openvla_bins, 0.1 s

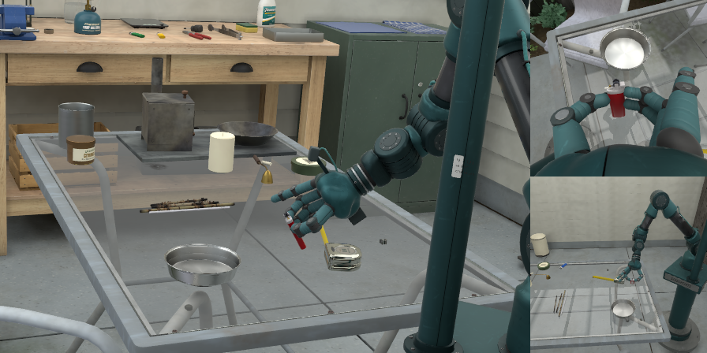R 49 97 1694, -82 57 10, -9 -31 95, 18, tips 0 -22 128, 35 89 140, 12 14 131, -12 15 131, -35 85 143. Camera 703, 8 -95 -29

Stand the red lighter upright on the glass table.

124 133 126 126 124 142 8 128 128 128 128 128 128 128 128 128 128 128 128 128 128 128
